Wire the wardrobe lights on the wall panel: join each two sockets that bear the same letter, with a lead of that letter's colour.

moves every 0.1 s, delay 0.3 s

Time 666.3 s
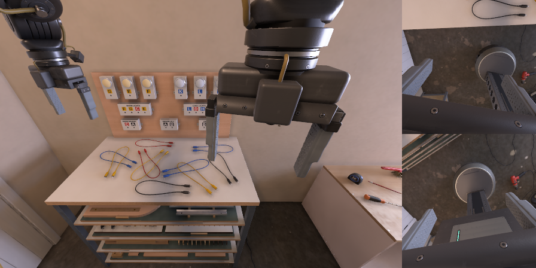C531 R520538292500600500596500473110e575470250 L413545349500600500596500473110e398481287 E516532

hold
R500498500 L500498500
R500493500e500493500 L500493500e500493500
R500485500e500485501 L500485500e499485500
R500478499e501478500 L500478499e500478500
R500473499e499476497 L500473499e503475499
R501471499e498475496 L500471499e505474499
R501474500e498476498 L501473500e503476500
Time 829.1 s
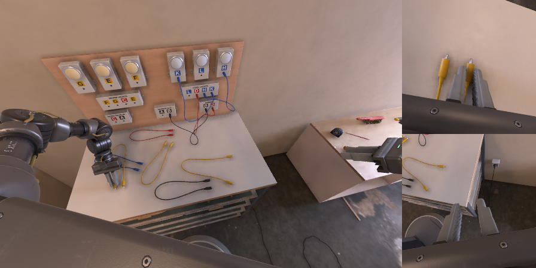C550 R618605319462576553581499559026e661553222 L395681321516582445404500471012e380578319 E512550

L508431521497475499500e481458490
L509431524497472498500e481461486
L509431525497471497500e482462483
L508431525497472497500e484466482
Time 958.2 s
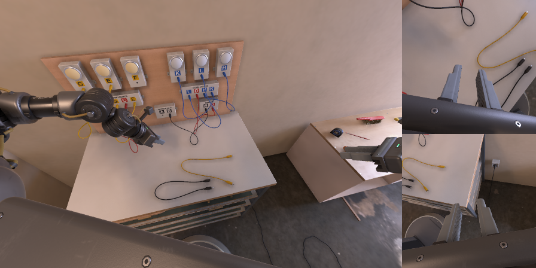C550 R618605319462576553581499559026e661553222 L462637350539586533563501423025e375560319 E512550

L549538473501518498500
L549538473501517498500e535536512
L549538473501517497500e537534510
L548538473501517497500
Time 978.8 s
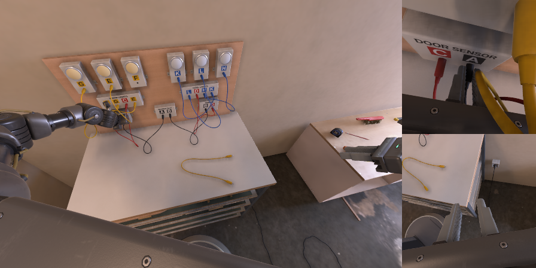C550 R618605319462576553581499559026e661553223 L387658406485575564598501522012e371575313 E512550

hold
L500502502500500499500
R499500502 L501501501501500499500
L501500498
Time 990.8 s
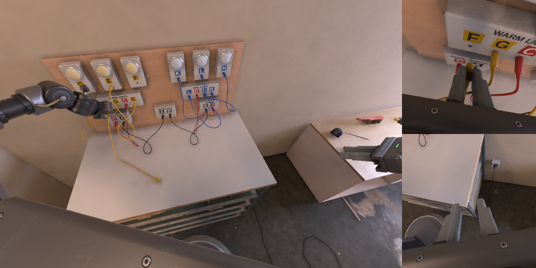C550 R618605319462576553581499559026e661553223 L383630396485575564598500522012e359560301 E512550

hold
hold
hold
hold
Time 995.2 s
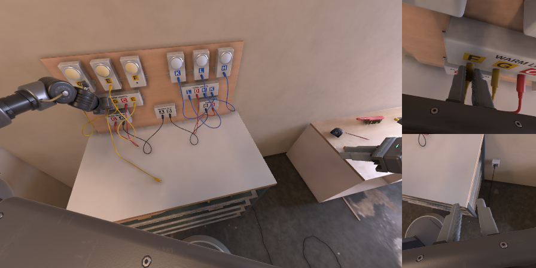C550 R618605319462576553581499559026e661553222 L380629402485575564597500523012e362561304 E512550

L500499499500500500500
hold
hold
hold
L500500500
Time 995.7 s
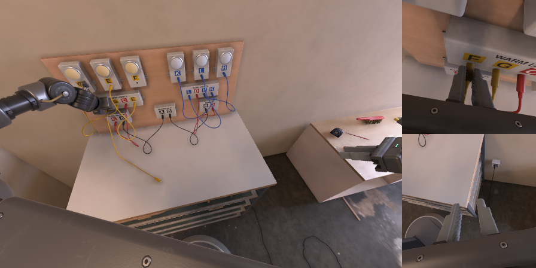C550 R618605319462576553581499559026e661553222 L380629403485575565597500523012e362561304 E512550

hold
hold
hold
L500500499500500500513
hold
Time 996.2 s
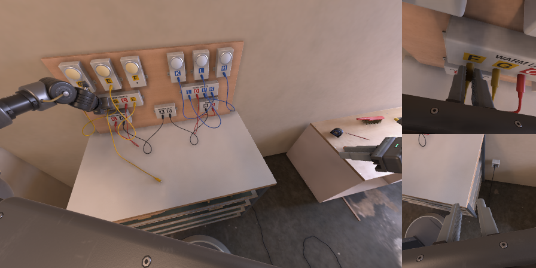C550 R618605319462576553581499559026e661553223 L380629403485575565597500523012e362561304 E512550

hold
hold
L500498498
L502492492
L505484481500503500500
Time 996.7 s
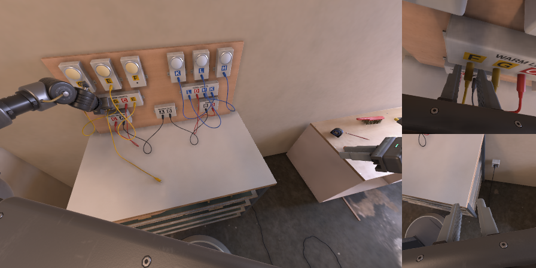C550 R618605319462576553581499559026e661553223 L380629403485575565597500523025e362561304 E512550

L509478466500511500500
L514478452499521500500
L518483443499529499500
L521492440499534497500
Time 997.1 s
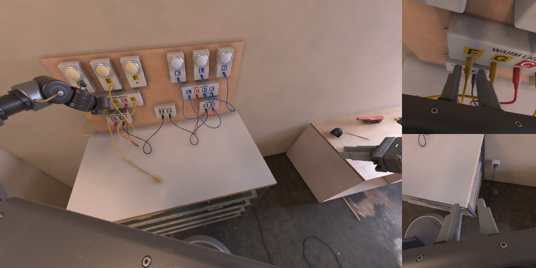C550 R618605319462576553581500559026e661553222 L381626398487575565598500520025e360560301 E512550

L525507440498535494500
L528519443497535492500
L531527445495536493500
L533529447494537495500
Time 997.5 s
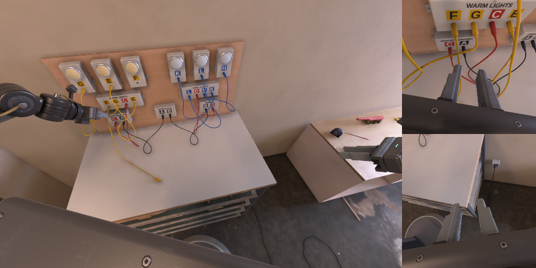C550 R618605319462576553581499559026e661553223 L388620377513576564598498482025e350554283 E512550

L538530450495539498500
L543529454497540501500
L548528461500541504500
L549528467502541505500
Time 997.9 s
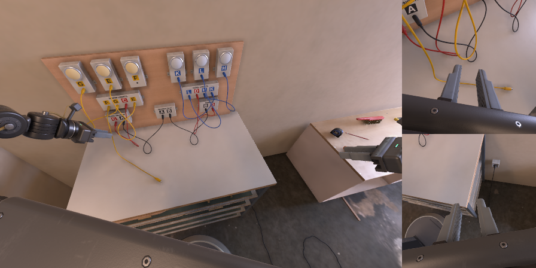C550 R618605319462576553581499559026e661553223 L400630355545577545579489439025e346551271 E512550

L549531472504541505500
L546535476505540504500e521524546
L544541479505540503500e527526550
L539544483504539502500e534527554
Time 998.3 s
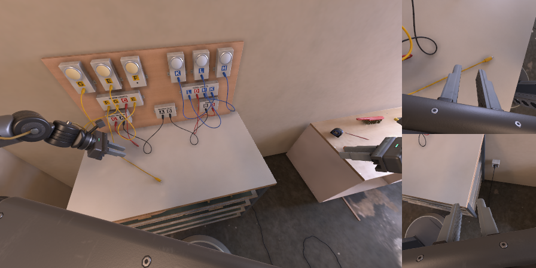C550 R618605319462576553581499559026e661553223 L419641340558580516535493407025e349556280 E512550

L536547486502538501500e539531551
R500500500 L531545489502535500500e542530547
L523537491501527500500
L514524495501518500500
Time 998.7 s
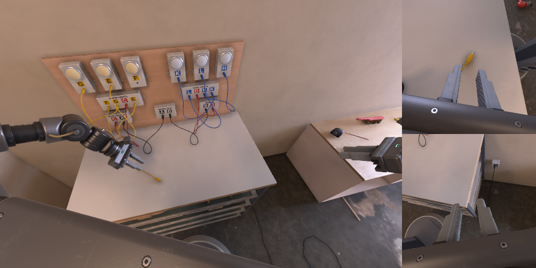C550 R618605319462576553581499559026e661553223 L437660332556582486476499403025e363569304 E512550

L506511497
hold
hold
L500500500500500500500
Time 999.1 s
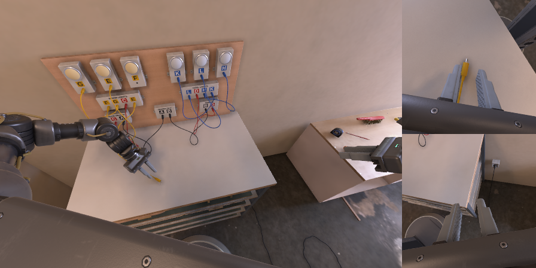C550 R618605319462576553581500559026e660553222 L444671329550582472451500413025e372576313 E512550

hold
L502505500
L505513500500499500500
L506523499
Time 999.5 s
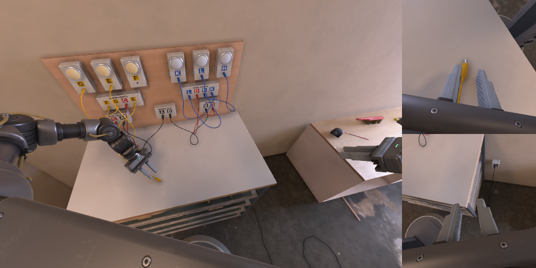C550 R618605319462576553581499559026e661553223 L444671330550582471450500413025e374576314 E512550

L505529499500499500500
L503526500
L502519500
L500510500
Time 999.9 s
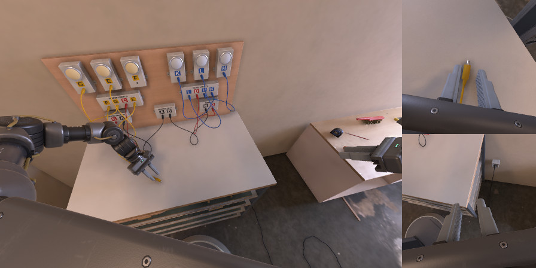C550 R618605319462576553581499559026e661553223 L446677330550582472451500413025e376579315 E512550

L500504500500500500475
hold
hold
hold
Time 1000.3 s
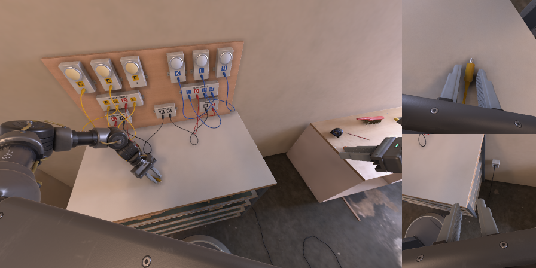C550 R618605319462576553581499559026e661553223 L446684329550582472451500413025e379584315 E512550

hold
hold
hold
hold
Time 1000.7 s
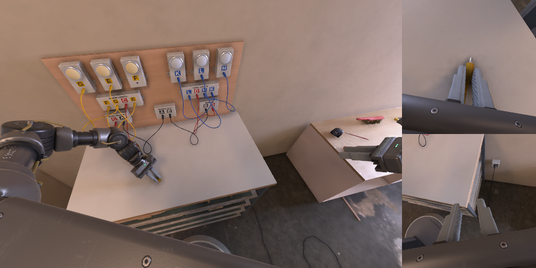C550 R618605319462576553581499559026e661553223 L446684329550582472451500413012e379585316 E512550

L500490500
L500477501500498500500
L499460508501491501500
L498447515501482502500
L496441524501472503500e470468481
L496441531500464503500e472470479
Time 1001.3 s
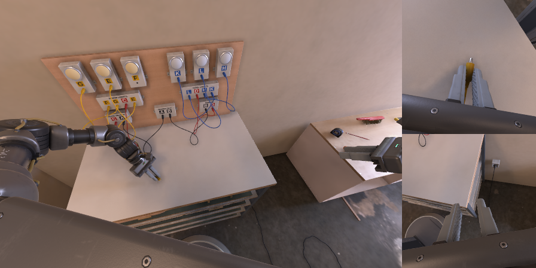C550 R618605319462576553581499559026e661553223 L446679330550582473453500412012e377582315 E512550

L495442535500459503500e476472480
L494443535500459502500e482474484
L494443536500459501500
L493442536500458501500
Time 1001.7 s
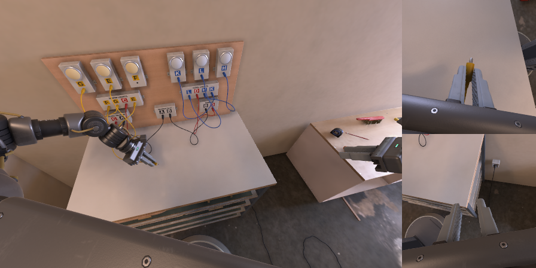C550 R618605319462576553581499559026e661553223 L445653342553585499498500400012e364568306 E512550

L493442535500458500500
L492442535500458499500
L491441535501458498500
L491442536502458498500
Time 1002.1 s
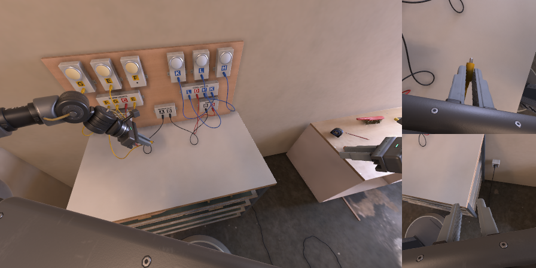C550 R618605319462576553581499559026e661553223 L442633354546586524545500411012e361561303 E512550

L490446538503458498500e524471529
L488452544503458499500e532460535
L485468552502461500500e537456535
L483484559501464501500e540460533
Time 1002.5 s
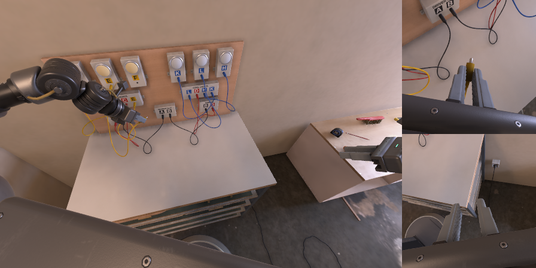C550 R618605319462576553581499559026e661553223 L439610367528584547586500449012e363554307 E512550

L482497562500469501500e540473530
L482504560500473500500e539487528
L485507547501481500500
L489506531501487501500
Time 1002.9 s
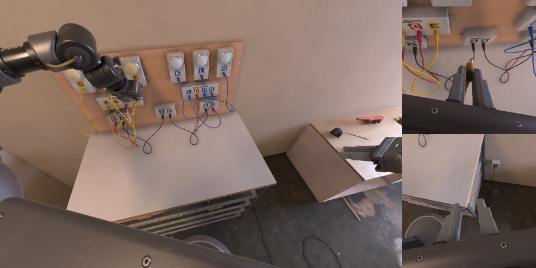C550 R618605319462576553581499559026e660553223 L433599388502582557600500497012e376539320 E512550

L495504515500493501500
hold
L500501500
hold
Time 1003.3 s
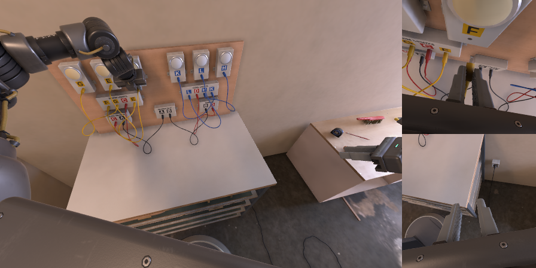C550 R618605319462576553581499559026e661553222 L428601404488582556598500521012e388536328 E512550

hold
hold
hold
hold
L499500500
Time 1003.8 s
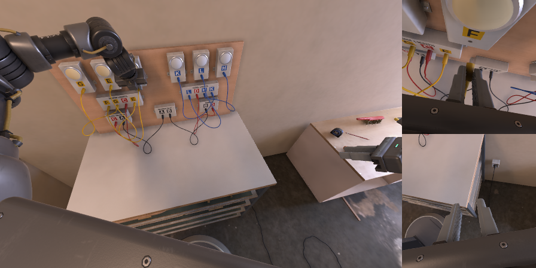C550 R618605319462576553581499559026e661553223 L428601405487582556597500523012e390536330 E512550

hold
hold
hold
hold
L498499502
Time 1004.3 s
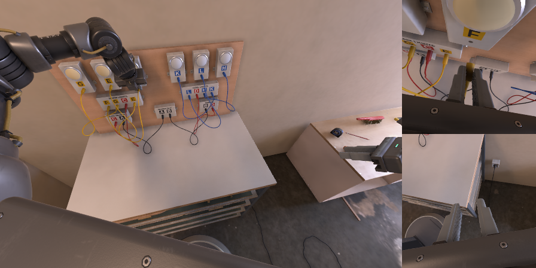C550 R618605319462576553581499559026e661553223 L427601405487582556597500523012e390536330 E512550

L497499504
L496499505
L496499504500501499500
L496499505
L496499505
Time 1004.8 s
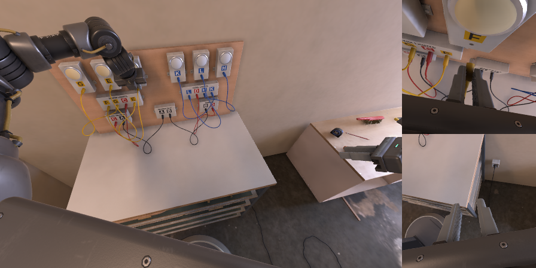C550 R618605319462576553581499559026e661553223 L426601406487582556597500523012e390536330 E512550

L497499505
L498500505
L499500506
L499500506
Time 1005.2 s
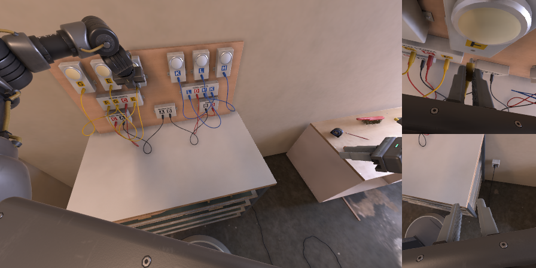C550 R618605319462576553581499559026e661553223 L425601408488582556598499522012e389537329 E512550

L499500506
L498500506
L499500505
L498499506
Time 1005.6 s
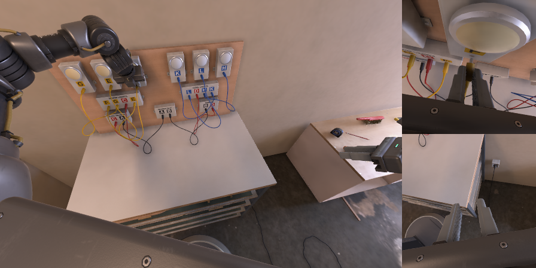C550 R618605319462576553581499559026e661553223 L424601410488582556598499522012e390537330 E512550

L498500508
L498500510
L498501510
L497501512
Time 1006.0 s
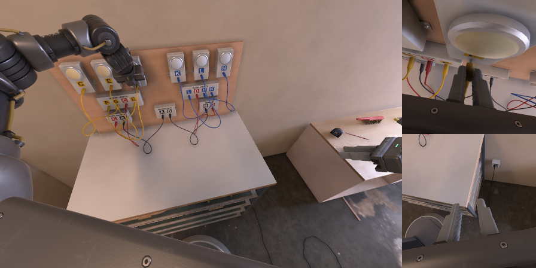C549 R618605319462576553581499559026e660553223 L424600412488583555598499522012e390537331 E512550

L496501514
L496501515
L497501514
L496500515
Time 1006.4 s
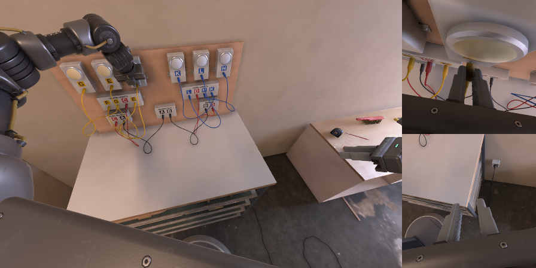C549 R618605320462576553581499559026e660553224 L424600414488583554598500522012e392537332 E512550

L499503504500500500500
L499502503502500500500
hold
hold
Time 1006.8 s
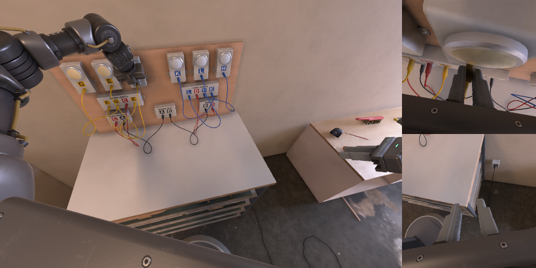C549 R618605320462575554581499559026e660554224 L423601415488584553598500522012e393537334 E512550

hold
hold
L501500501502500500500
L501500497
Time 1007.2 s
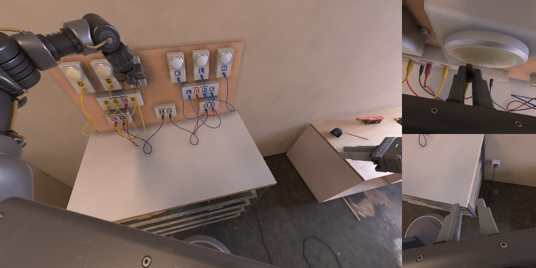C549 R618605319462576553581499559026e661553223 L424601414488583554598500521012e392537332 E512550

hold
L501500497500500500500
hold
hold
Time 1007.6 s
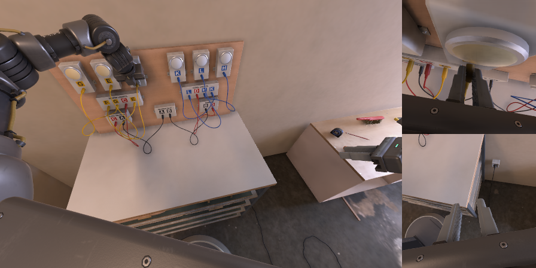C550 R618605319462576553581499559026e661553222 L424601413488582556598499522012e391537330 E512550

hold
L500499499500500500500
hold
hold
hold
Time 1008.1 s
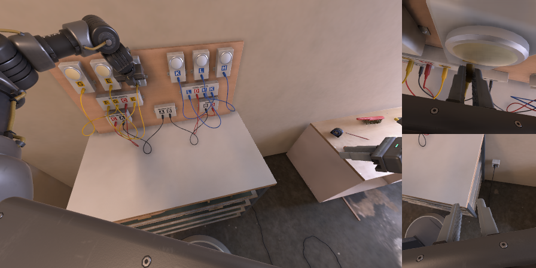C550 R618605319462576553581499559026e661553222 L424601413488582556598499522012e391537330 E512550

L500500499
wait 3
L500500499500500500514
hold
hold
L500499500
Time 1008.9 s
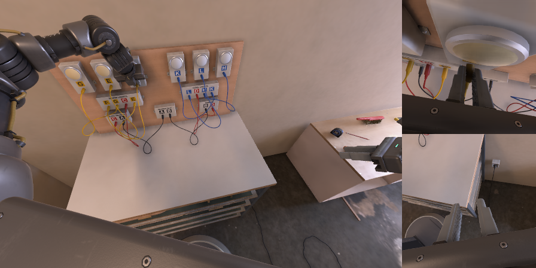C550 R618605319462576553581499559026e661553223 L424601413488582556598499522012e391538331 E512550

L500497499
L502491493499500500500
L504484483499502500500
L508478468500510500500
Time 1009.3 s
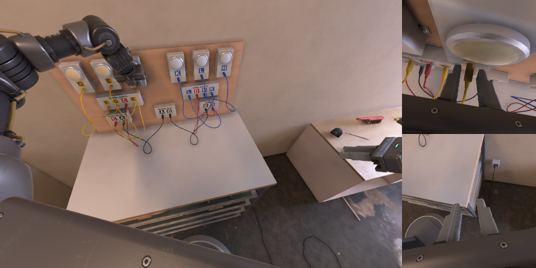C550 R618605319462576553581499559026e661553223 L424600413488582556598499522026e391537331 E512550

L512477454500519500500e467484474
L514482444499528500500e459487466
L513492441498534500500e459496464
L509505444496538501500e458511463
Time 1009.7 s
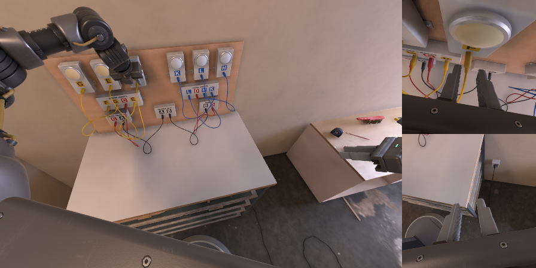C550 R618605319462576553581500559026e660553222 L427593402495582557600500510026e383533325 E512550

L504516451495539501500
L500522454497540500500
L499523456502540498500
L499521457506539494500
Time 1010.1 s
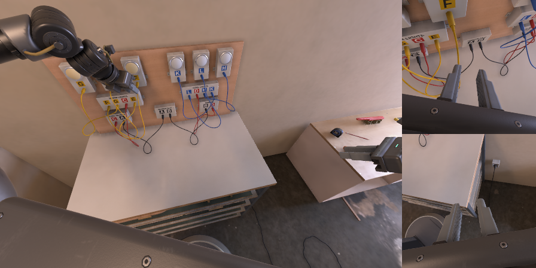C550 R618605319462576553581499559026e661553223 L431592383516584552595501469026e372533315 E512550

L499518460509535491500
L499513470508526491500
L500509480505518493500
L501504491
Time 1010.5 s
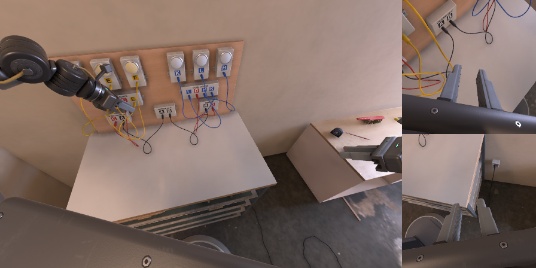C550 R618605319462576553581500559026e661553223 L431601366543581539567500426026e358543299 E512550

hold
hold
hold
hold
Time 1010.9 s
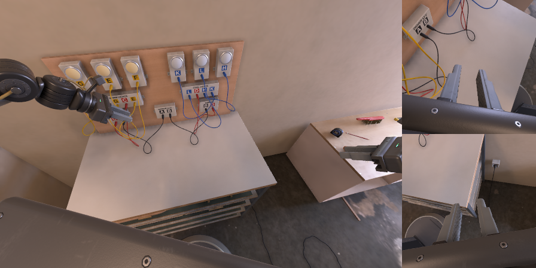C550 R618605319462576553581499559026e661553223 L431604359557575534550500413026e352548288 E512550

hold
L500500500500500500525
hold
hold
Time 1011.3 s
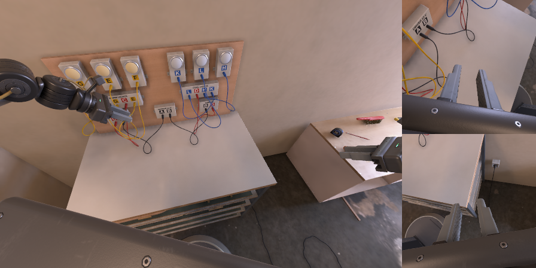C550 R618605319462576553581499559026e661553223 L431604359557575533550500413026e352548288 E512550

L500500500
hold
hold
L499501498
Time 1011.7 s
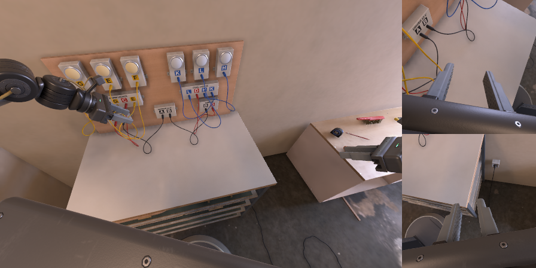C550 R618605319462576553581499559026e661553223 L431604359557575533550500413051e352548288 E512550

L495502492
L488504483
L479506470
L472508460
L468510454
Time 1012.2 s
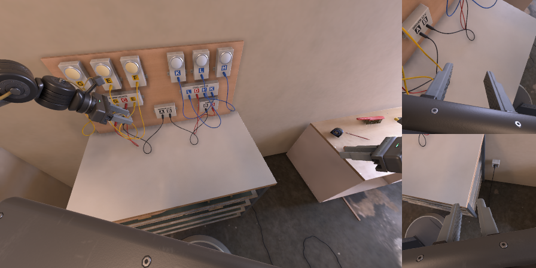C550 R618605319462576553581499559026e661553223 L430604358557575533550500413051e351549286 E512550

L468510454
L469510455
L471509459e496511446
L478507468
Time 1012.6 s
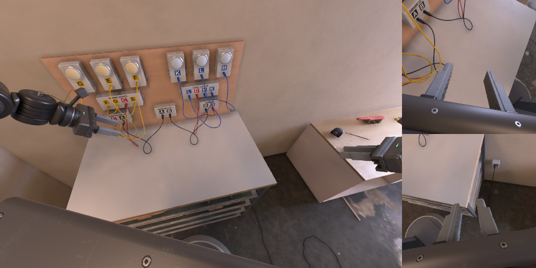C550 R618605319462576553581499559026e661553223 L420607344557575534550500414051e346552269 E512550

L486505479
L493503490
hold
hold
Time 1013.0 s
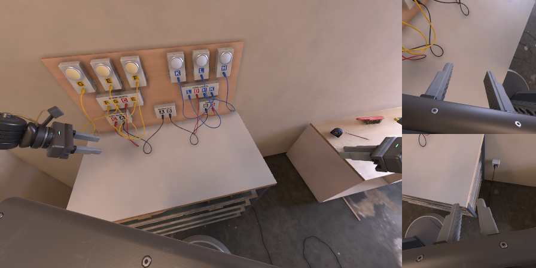C550 R618605319462576553581499559026e661553223 L408611327557575534550501414051e344557246 E512550

hold
hold
hold
hold
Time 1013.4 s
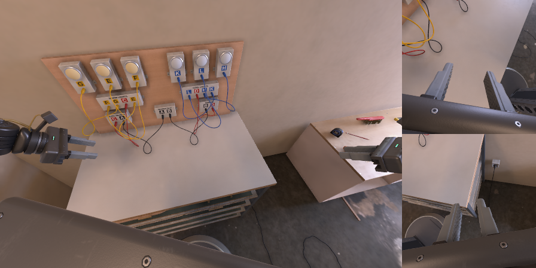C550 R618605319462576553581499559026e661553223 L407611326557575533550500413051e344557245 E512550

L500499500
hold
hold
L500500499
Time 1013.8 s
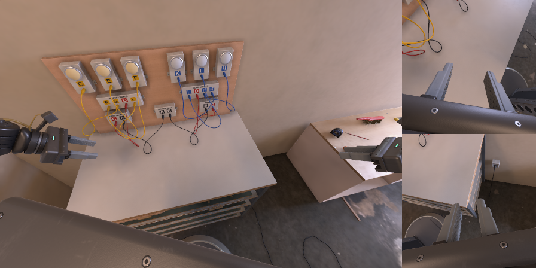C550 R618605319462576553581499559026e661553223 L407611326557575533550500413051e344556245 E512550

hold
hold
hold
hold
hold
